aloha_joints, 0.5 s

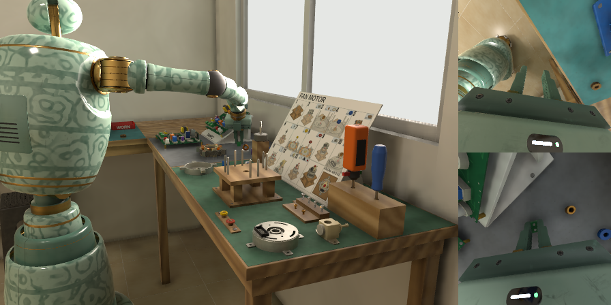R joints 93 53 -97 61 -104 66 -22, 649 -448 24, 31 7 -95, 21 -98 -1, 13. L joints 91 60 -83 123 120 -111 -1, 434 253 95, 0 0 -100, 99 -17 0, 32. Torso joints 237. Base. Camera -940 -1010 389, 91 35 -24, 36 -93 -1
[1.587, 1.040, -1.445, 2.147, 2.090, -1.938, -0.010, 0.29, 1.621, 0.929, -1.688, 1.073, -1.819, 1.144, -0.389, 0.11, 0.237, 0.000, 0.000, 0.000]

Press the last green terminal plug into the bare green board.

[1.586, 1.040, -1.445, 2.145, 2.090, -1.937, -0.012, 0.29, 1.809, 0.954, -1.701, 1.206, -1.890, 1.350, -0.375, 0.00, 0.237, 0.000, 0.000, 0.000]
